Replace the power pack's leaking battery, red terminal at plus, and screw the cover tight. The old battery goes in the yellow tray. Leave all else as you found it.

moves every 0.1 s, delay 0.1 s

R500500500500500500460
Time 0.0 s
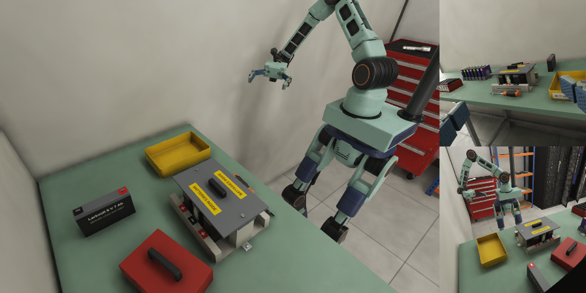C537 R545602497460507408408496539138e615525534

R501501496502499500460
R503502490505498501460
R506504477511496501460
R509507464518494502460
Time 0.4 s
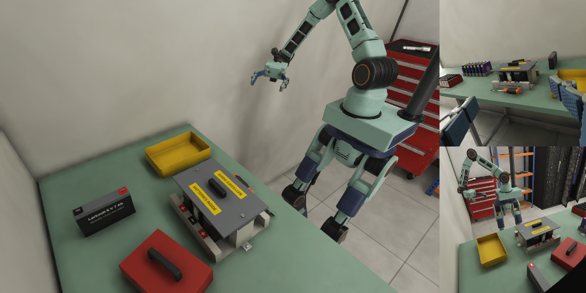C537 R547604492463514408407492536099e615521530

R512509451524491502460
R514511444527487502473
R515512440528484502500
R516512439528482501500e502464436
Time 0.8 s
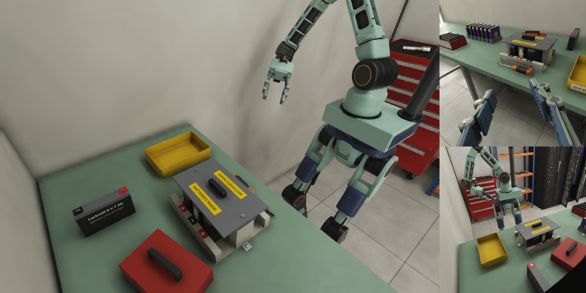C537 R553608469478548415403479513058e613503507

R516512440526481500500
R516512440524479499500
R516512441522477498500
R516513442520476496500
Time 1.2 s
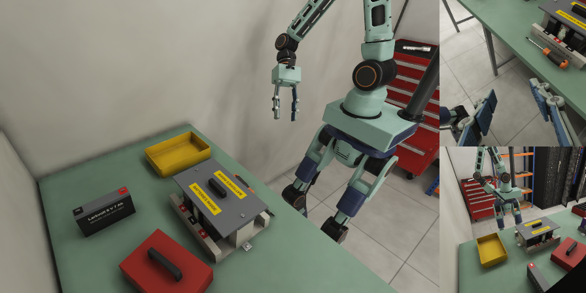C537 R560614442503576435405482475058e614493482

R514514447518478495500
R512516452515479495500
R509514464511484496500
R506511478506489497500
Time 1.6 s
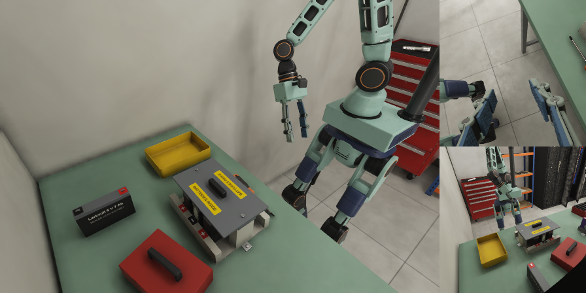C537 R565620422525588459417497445058e604495475

R503506490503495498500
R501502497
R500500499
R500500500499500500500
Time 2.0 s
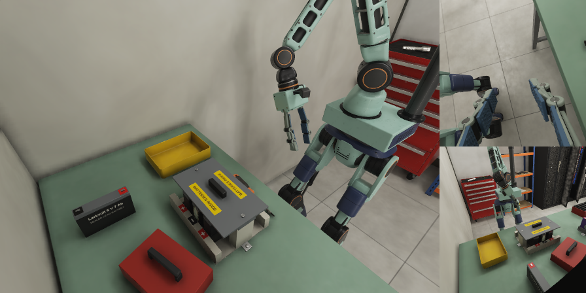C537 R566622419528589463419501441058e600496474

R500500500
hold
B504499500
B513495500
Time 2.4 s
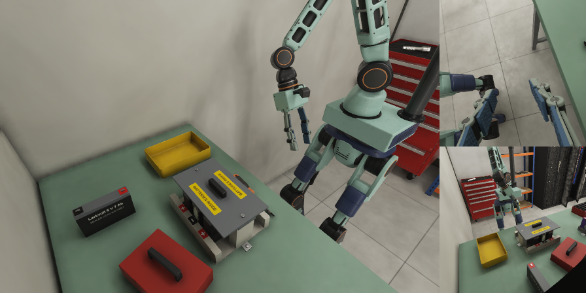C537 R566622419528588462419500441058e599497474

B526490500
B539485500
B548482500
B554479500
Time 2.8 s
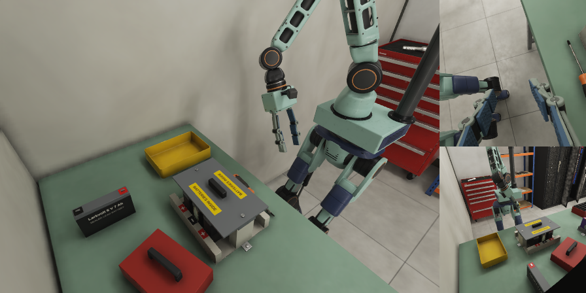C537 R550622415528588462419500441058e584496470

B557478500
B558478500
B554480500
B548482500
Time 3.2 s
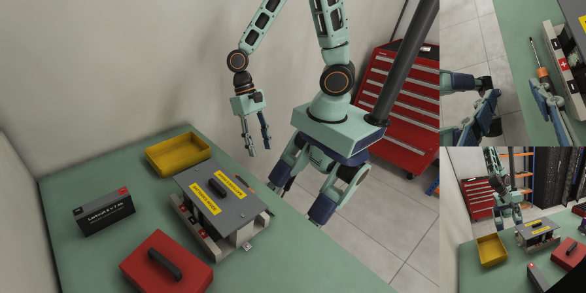C537 R524622409528588462419500441058e558497464

B538485500
B528489500
B515494500
hold
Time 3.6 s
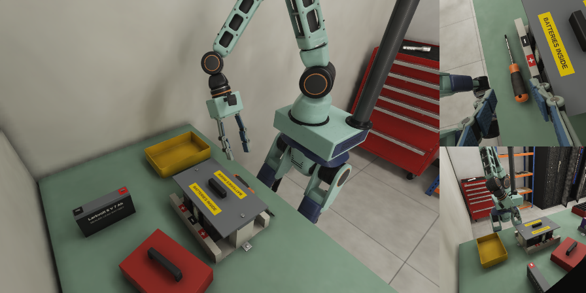C537 R510622406528588462420501441058e544497461

hold
hold
hold
hold
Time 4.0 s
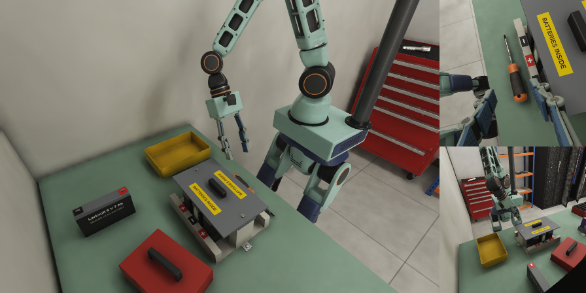C537 R511622407528588462419500441058e545497462

hold
R502502497501500501460
R505505493502500502460
R510510486504500503460
R514514479506499504500
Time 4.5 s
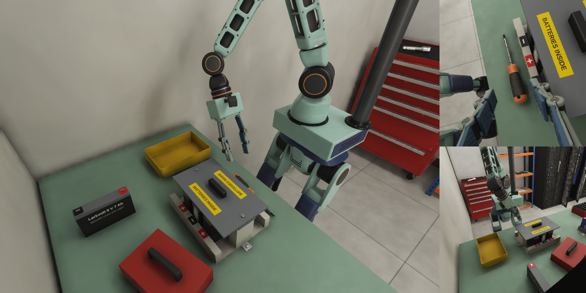C537 R512623405526590464419500441058e545496459

R518517474507499505500
R521520471508499506500
R520521471508500507466
R519521473508500507500
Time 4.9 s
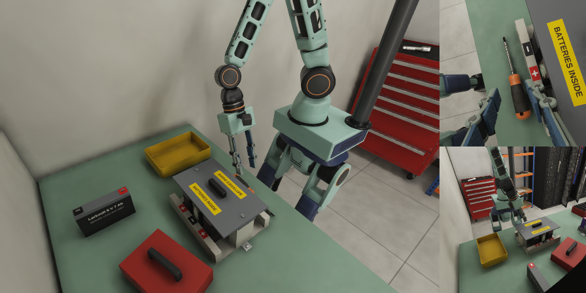C537 R521631393520595475420501440031e544496449

R516522477506499505500
R512524483505499504500
R506526491
R503526496
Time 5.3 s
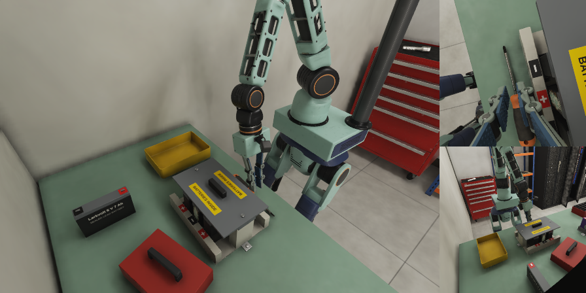C537 R527641384513598483421500439016e539500436

R501523500
R500518500
R500511500
R500506500
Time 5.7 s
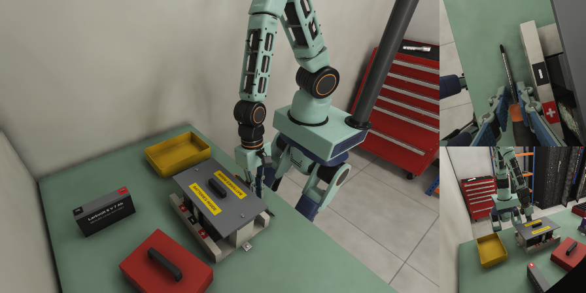C537 R527651384513598483421500439016e533504432

hold
hold
R500500500501500500484
hold
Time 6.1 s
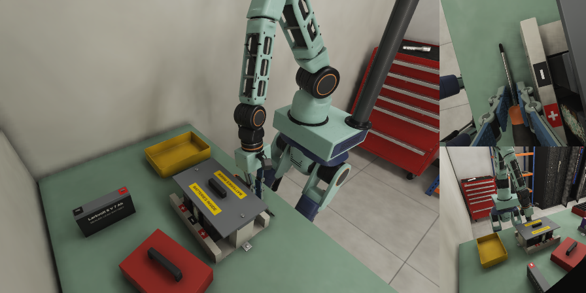C537 R527651384513598483421500439016e532505432

hold
hold
hold
hold
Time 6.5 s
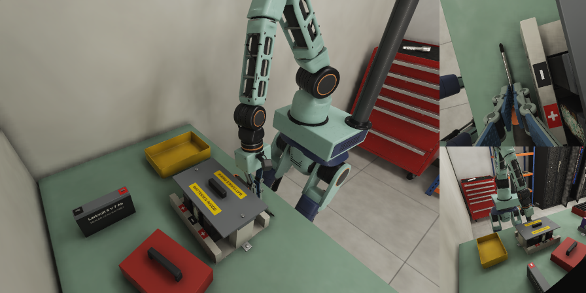C537 R527652384513598484421500439005e533505431

hold
R500497501
R501494501
R505494503
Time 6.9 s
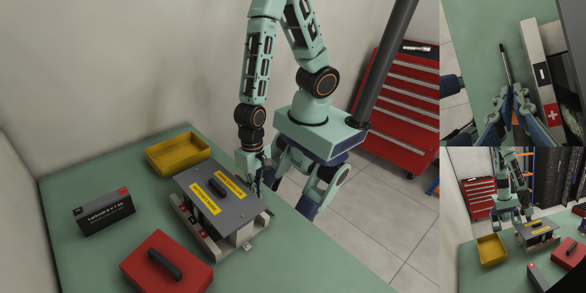C537 R527650384513598484421501439005e534504432

R508496506
R509499507
R508501507
R506504504
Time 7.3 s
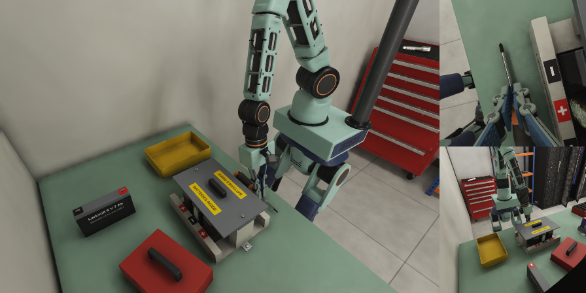C537 R531650387513598484421500439005e536502433

R503506502500500500512
hold
R500501500
hold
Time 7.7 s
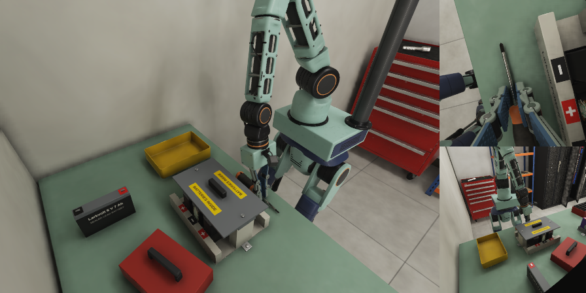C537 R532651387513598484421500439018e535503433

hold
R500496500
R499491500
R498484502499500500500e509492517
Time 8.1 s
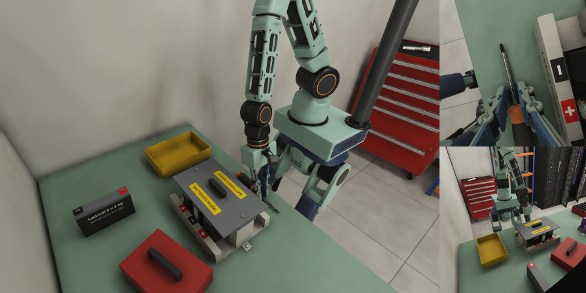C537 R532650387513598484421500439018e536502434

R496478505498500499540e511490525
R491476513496500497500
R485479520494500495500
R479483527491500493500
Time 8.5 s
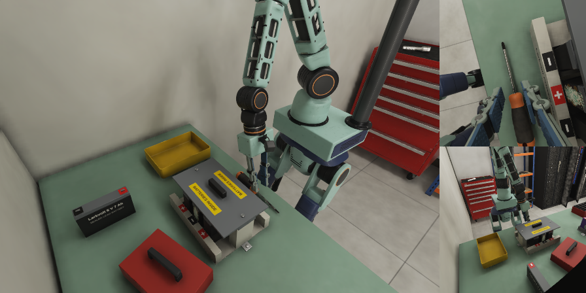C537 R528640392516596479421500439045e540498447

R476487531490500492500
R477490531490500493500
R479491528491500493500
R485494520494500495500
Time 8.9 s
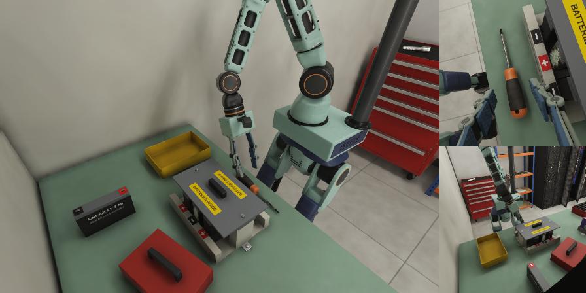C537 R518635405526590466421500439058e537501465

R490497513497500497500
R496499506499500499500
hold
hold
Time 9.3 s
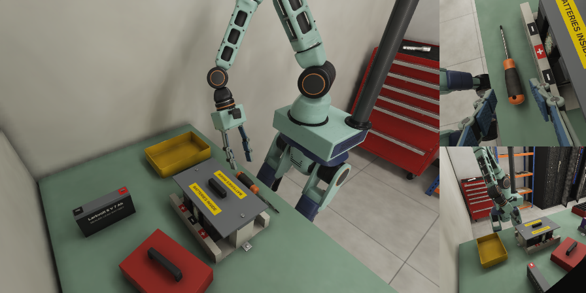C537 R515634409528588463421500439058e536502469

R500500499
hold
hold
R501504499
R502509498
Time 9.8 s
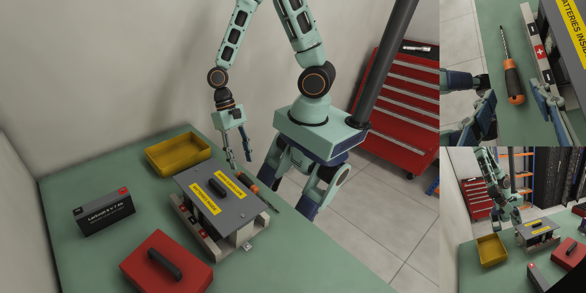C537 R515634409528588463421500439058e535502469

R504516496e485510504
R505521494500501499500
R506524493
R506524493
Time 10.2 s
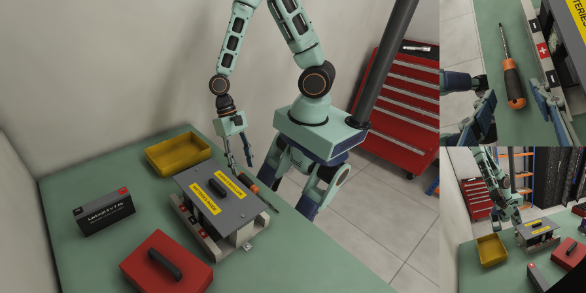C537 R517642407529588462420501440058e527508470

R506521493
R505515494
R504510495
R502506497
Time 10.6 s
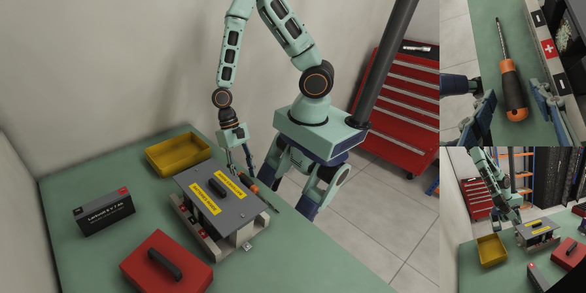C537 R519650404529588462420501440058e521513468

R501503499
hold
hold
R500500500500500500460
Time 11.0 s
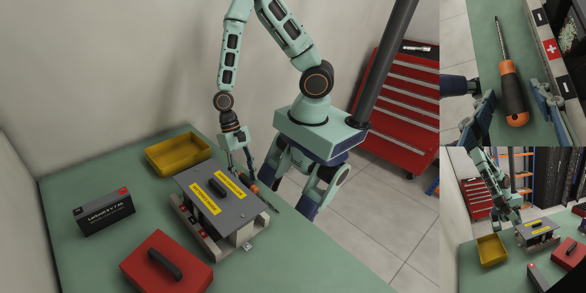C537 R520651403529588462420500440058e520513468

R500500500500500500460
R500500500500500500460
R500500500500500500460
R500500500500500500461
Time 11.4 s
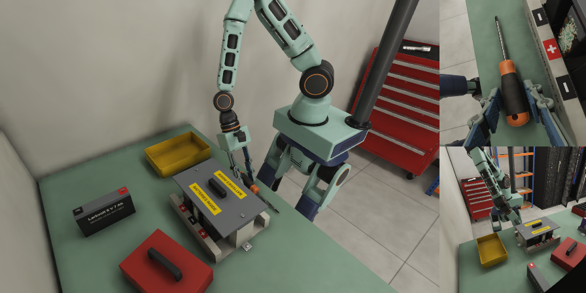C537 R520651403529588462420500440033e520513468

hold
hold
hold
R500495500
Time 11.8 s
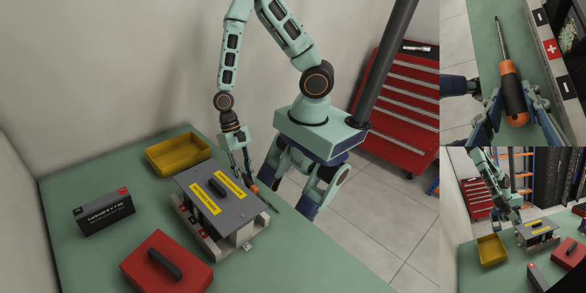C537 R520651403529588462420500440032e520513468

R500488500
R499477501502500502500
R496467502504500504500
R493459504509500507500
